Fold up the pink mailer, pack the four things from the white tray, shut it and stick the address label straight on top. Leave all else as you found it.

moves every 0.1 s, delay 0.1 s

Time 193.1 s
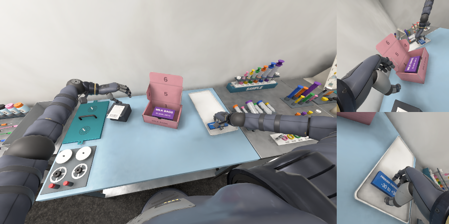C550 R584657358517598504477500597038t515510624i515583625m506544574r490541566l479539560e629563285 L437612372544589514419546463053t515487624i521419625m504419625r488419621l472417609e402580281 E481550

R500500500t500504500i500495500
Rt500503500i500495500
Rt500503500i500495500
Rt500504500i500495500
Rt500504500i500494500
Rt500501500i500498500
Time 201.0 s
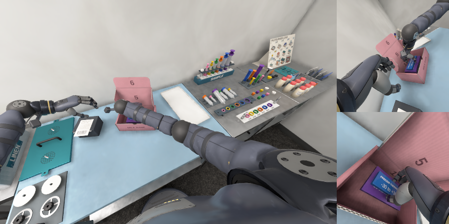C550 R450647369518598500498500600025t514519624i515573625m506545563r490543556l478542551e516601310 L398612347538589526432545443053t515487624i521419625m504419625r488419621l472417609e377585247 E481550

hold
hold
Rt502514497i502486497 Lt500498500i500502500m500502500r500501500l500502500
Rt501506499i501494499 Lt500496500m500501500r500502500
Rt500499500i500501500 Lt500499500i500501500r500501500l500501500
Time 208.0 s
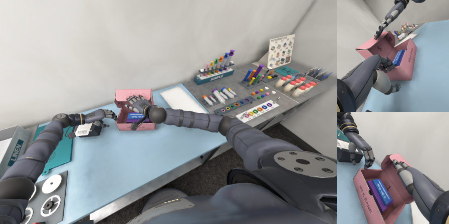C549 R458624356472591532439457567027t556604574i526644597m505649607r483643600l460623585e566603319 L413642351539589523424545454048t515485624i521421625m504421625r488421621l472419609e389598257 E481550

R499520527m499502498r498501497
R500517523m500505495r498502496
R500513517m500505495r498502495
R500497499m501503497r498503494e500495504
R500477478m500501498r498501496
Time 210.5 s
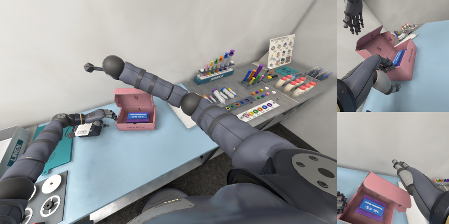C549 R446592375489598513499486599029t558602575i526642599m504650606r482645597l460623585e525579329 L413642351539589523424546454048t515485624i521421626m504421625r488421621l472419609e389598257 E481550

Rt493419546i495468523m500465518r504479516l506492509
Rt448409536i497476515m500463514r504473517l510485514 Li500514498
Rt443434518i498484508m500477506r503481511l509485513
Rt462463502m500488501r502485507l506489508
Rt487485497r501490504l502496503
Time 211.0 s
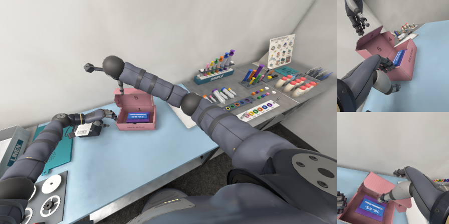C549 R445592375489598513499486599096t526497626i521606624m504610625r487616618l470607600e524579329 L413642351539589523424546454048t515485624i521422626m504421625r488421621l472419609e389598257 E481550

R499501503t493499499i500498500m500496500r500491503l501498502 Li499513498
R496503517499500497500t494511500i500490501m500489500r500486501l501493504
R491506536499500493500t496515501i500488501m500487501r500487500l501491505
R488508548499500491500t498513500m500487500r500489500l501490505e475464500
R490510538499500493500t500511500i500492499m500488500r500488500l501489503e482465500
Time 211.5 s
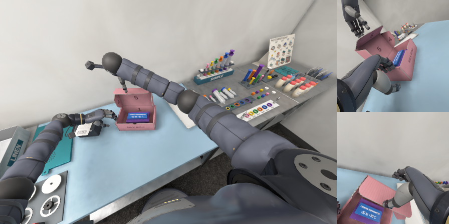C549 R443593384495599512498488599078t515502625i521593626m504596625r488596621l472597606e520575328 L413642351539589523424545454048t515485624i521422625m504421625r488421621l472419609e389598257 E481550

R496512516t500505500i500491500m500490500r500489500l500490502e496483502
R499515494501500500500t500504500i500497500m500495500r500495500l500496501e509500504 Li499513498
R501514481502500500500i500496500m500497500r500496500l500499500e514507505
R500515473503500500500t500507500m500499500r500498500
R499520468503500500500t500516499i500493500m500497500
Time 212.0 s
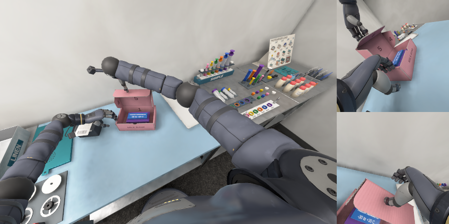C549 R442599384500599514498486599060t516510624i521585626m504585625r488585622l473587609e519567330 L413642351539589523424545454048t515485624i521422625m504421625r488421621l472419609e389598257 E481550

R499525465503500500500t501523496i500489499m500494499
R499530465503500500500t500493500i500501500m500499500
R500534467503500500500t499483501m500502500
R500537471503500499500t499477501e503521493
R502537476503500499500t499485500i501502500e505519494 Li500512499
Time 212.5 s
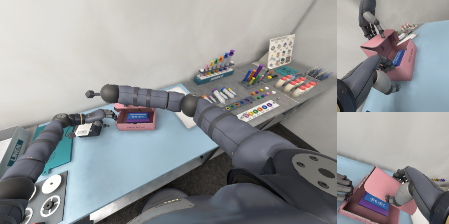C549 R443612365499598521498479598056t515512624i521584626m504584625r488584622l473586609e524580328 L413642351539589523424545454048t515485624i521422625m504421625r488421621l472419609e389598257 E481550

R507534481504500500500
R509528488507501500500t500506500i500499500r500495500l500495500
R506521496513501500500t501514500i500496500m500498500 Li500513499
R501516500517500500500t501515500r500499500
R499515501519500500500t500509500i500496500m500497500r500499500
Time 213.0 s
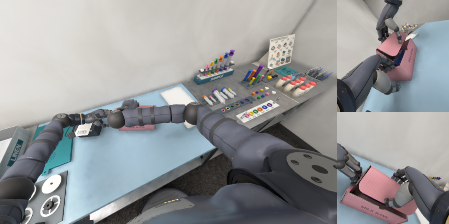C549 R446626358499593537498463593060t515509624i521584626m504584625r488581622l473582609e528589325 L413642351539589523424545454048t515485624i521421625m504421625r488421621l472419609e389598257 E481550

R499515501518500500500t500507500i500496500m500496500r500499500l500499500
R499515501514500500500t500506500r500499500l500498500
R500514500509500500500i500496500l500497500
R499513500505500500500t500505500i500496500m500497500r500499500
R499511500503500500500l500498500
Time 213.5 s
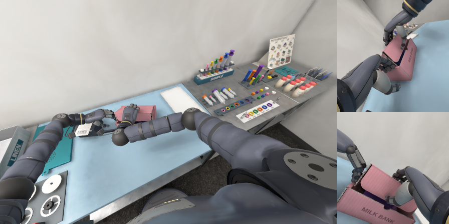C549 R446631357498580560498440580051t515515624i521581625m504581625r488581622l473579609e526594322 L413642351539589523424545454048t515485624i521421625m504421625r488421621l472419609e389598257 E481550

Rt500502500i500498500
Rt500501500m500499500
Rt499500500i500499500 Li499514499
hold
R500501502489501499500i500499500
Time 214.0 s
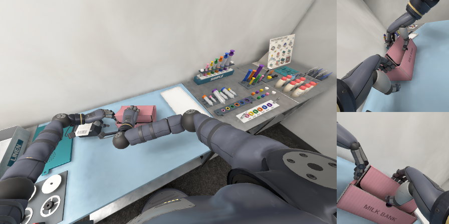C549 R446633356498579561498439579050t515515625i521580626m504580625r488580622l473577609e526595321 L413642351539589523424545454048t515485624i521422626m504421625r488421621l472419609e389598257 E481550

R500499499470501498500t500501500i500499500m500499500
R500499498461500499500t500499500i500501500m500501500r500502500l500502500
R499502498467499500500t501498500i500503500m500503500r500503500l500503500
R499507499476499500500t501496500i500504500m500503500r500505500l500505500 L500509500498500503500
R499509500482500499500t500494500i500505500m500503500r500505500l500509500e499497501 L500498500499500501500i500513498
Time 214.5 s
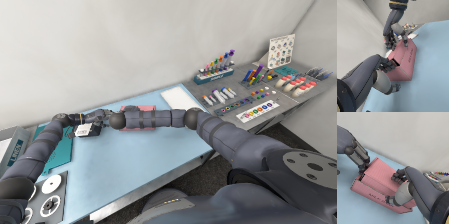C549 R446633353499599517498483599055t515514625i522583626m504585625r488582622l472580609e528594322 L413642351539589523424545454048t515485624i521422626m504421625r488421621l472419609e389598257 E481550

R499511501486500499500i500502500m500503500r500503500l501506500 L493485495500499500500
R499511501490500500500l501502500 L481471486500498501500
R500511499494500500500l500501500 L475469476498491502500i500493501e471486463
R500508499i499499500m499502500 L477478469496482502500i500489501e468486446
R500507499 L480488466495475502500i500489501
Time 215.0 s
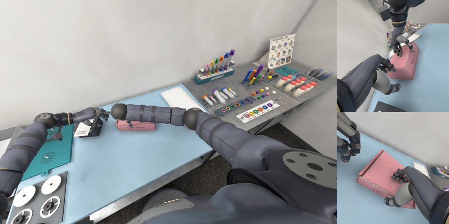C550 R446638351500600497498503600063t515509625i521586625m504587625r488586622l473587609e528594321 L405631343535590525428543446044t515485624i521431625m504421625r488421621l472419609e382594247 E481550

L480492467495473502500
R501502500 L480493467495473502500
R501495500m501500501 L480493467495473502500
R505485502499499499500i501497500 L482493468496474502500
R511473504499497500500m501498501 L485493470496477502500
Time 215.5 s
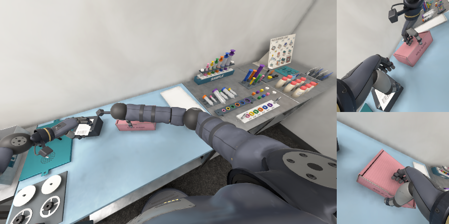C550 R447637351500600497497503600063t515508625i520585626m504588625r488586622l472588609e528594321 L394627325517594530462534414048t515485624i521422625m504421625r488421621l472419609e369581215 E481550

R517469506500495500500i501500500m500497500 L486493472496478501500
R518478510500488500500i500501500e526489513 L486494474496478501500
R517490514500481500500e532490512 L485494474496478501500e501479476
R518495517500477500500 L484496478498479502500
R520496518500475500500 L486501484503481502500
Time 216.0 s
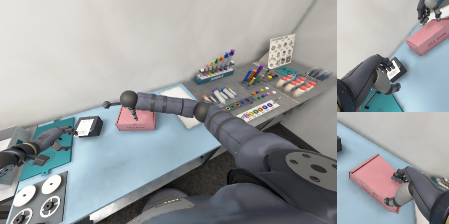C550 R455626356501600497475503597062t515508625i521585625m504586626r488586622l472588609e539589327 L385624310502596527498527404048t515485624i521422625m504421625r488421621l472419609e367564199 E481550

R519496518500476501500 L490504493509486502500
R516497516500479501500 L495507501514494502500
R513498514500482500500 L498508505516499502500e504517493
R513498513500483500500 L499509505516500502500l500501500e509533488
R514498513500482500500 L498511506518500502500e519555481
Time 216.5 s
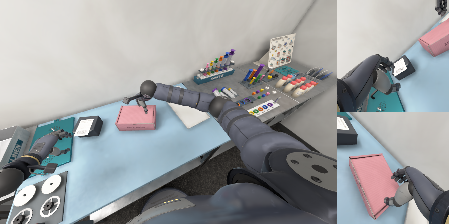C550 R464624365502600498440503580062t515508625i521585625m504585626r488586622l472588609e555586330 L381626309494588546512547412048t515485624i521422625m504421625r488421621l472419609e368562194 E481550

R516497514500481500500 L498512508520500503500e533575477
R517497516500479500500 L498513507518500503500e543578481
R520496519500475500500 L499512507512500502500e541563490
R517497517500478501500 L499509506506500501500
R509499509500489501500 L500504504
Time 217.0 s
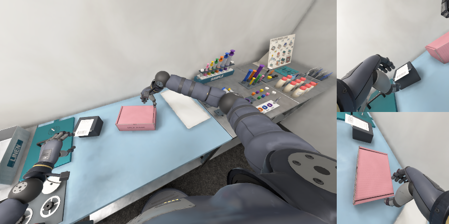C550 R473622374503600499413503550062t515508625i521585625m504585626r488586622l472588609e565581331 L380631314491572569510570429048t515485624i521422625m504421625r488421621l472419609e384596186 E481550

R502500502500497500500 L500501501
hold
hold
hold
hold
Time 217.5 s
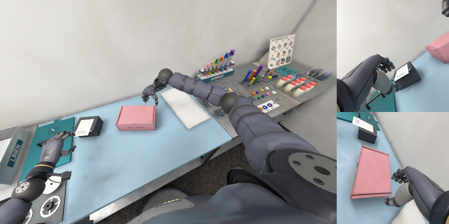C550 R474622375502600499411503545062t515508625i521585625m504585626r488586622l472588609e567580331 L380632314491571570510570430048t515485624i521422625m504421625r488421621l472419609e387600186 E481550

L501500501
L501500501
hold
hold
hold
Rt500506500i500493500m500492500r500492500l500492500 L498512510501500500500t500495500i500504500m500505500r500505500l500505500
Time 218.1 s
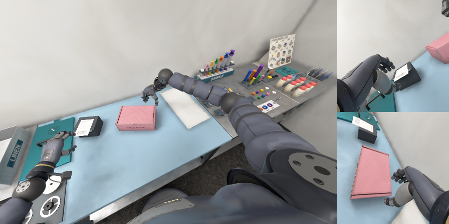C550 R474622375502600499411503545062t515508625i521585625m504585626r488586622l472588609e566580331 L380632315491571570509570430048t515485624i521422625m504421625r488421621l472419609e387600186 E481550

Rt500511500i500488500m500488500r500488500l500488500 L496523521
Rt500511500i500488500m500488500r500488500l500489500 L496522528i500505500m500505500l500505500
Rt500510500i500488500m500488500r500488500l500489500 L496514529500500501500t500496500i500504500m500505500r500505500l500505500
Rt500510500i500495500m500494500r500495500l500495500 L497507525i500504500m500505500l500505500
Rt500503500i500495500m500495500r500495500l500495500 L497502520t500497500i500504500m500505500r500504500l500505500
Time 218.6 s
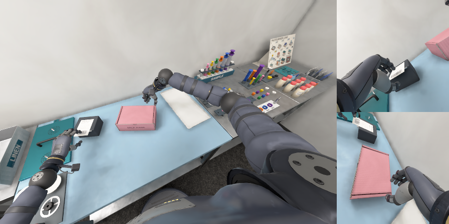C550 R474622375502600499411503545037t515520625i521572626m504572626r488572622l472574609e566580331 L379640325491570570509571430037t515480624i521428625m504427625r488427621l472426609e392610196 E481550

Rt500504500 L498499514t500496500i500504500m500505500r500504500l500505500
Rt500504499i500496499m500497499 L499500508i500504500m500505500r500504500l500505500
Rt500503500i500499500m500499500 L499500503t500496500i500504500m500505500r500504500l500505500
Rt500501500 Lt500496500i500504500m500505500r500504500l500505500
L501499499t500496500i500504500m500505500r500504500l500505500
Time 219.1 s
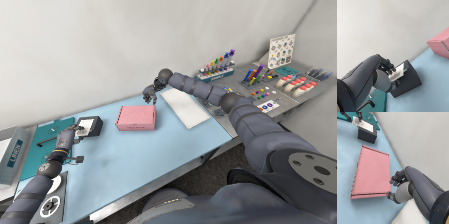C550 R474622375502600499411503545024t515527624i521566625m504566625r488567622l472569609e566580331 L378641332490570570509571430025t515475624i521434625m504435625r488433621l472434609e390611203 E481550

L501499498t500496500i500504500m500505500r500504500l500505500
Lt500496500i500504500m500505500r500504500l500505500
L500500498t500496500i500504500m500505500r500504500l500505500
L500499497t500496500i500505500m500505500r500504500l500505500
L501499497t500496500i500505500m500505500r500504500l500505500
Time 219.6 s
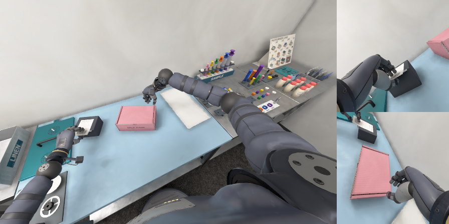C550 R474622375502600499411503545025t515527625i521567626m504567626r488567622l472569609e566580331 L378640332490570570509571430012t515469624i521440625m504443625r488439621l472441609e390610203 E481550

L500499498t500495500i500505500m500505500r500504500l500504500
Lt500495500i500505500m500501500r500504500
L500500499t500495500i500505500r500505500
Lr500505500
L500498500t500494498i500503498m501505498r500507500l500504500
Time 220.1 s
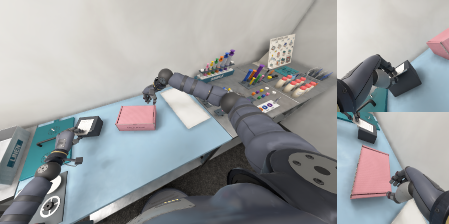C550 R474622375502600499411503545025t515527625i521567626m504567626r488567622l472569609e566581331 L378640331490570570509571430004t515464625i521446626m503445626r488446621l472447609e390610202 E481550

L500495500t501489496i500506497m501506498
L500487499t501486494i499508496m501507497r500502499
L501478496t501487495r501504498
L501464489t501489496m500505498
L502454483i500507497r500501500e468448485
